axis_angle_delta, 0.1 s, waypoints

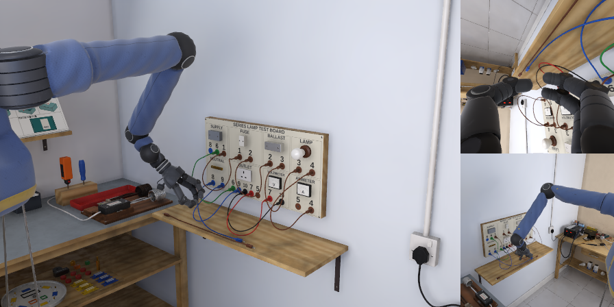R 789 -380 958, 14 -67 -73, 99 5 15, 15, tips 0 -19 159, 15 18 160, -15 18 160. Base. Camera -832 -1059 1577, 92 31 -24, 32 -95 -1

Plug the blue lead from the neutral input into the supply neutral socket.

position: -1.9 -4.4 -1.3; rotation: 0.50 -0.12 -0.85 7.0; gripper: 1.5; thumb: 0.0 -0.1 -0.1; index: 0.0 0.0 0.0; middle: 0.0 0.0 0.0
base: 0.0 0.0 0.0
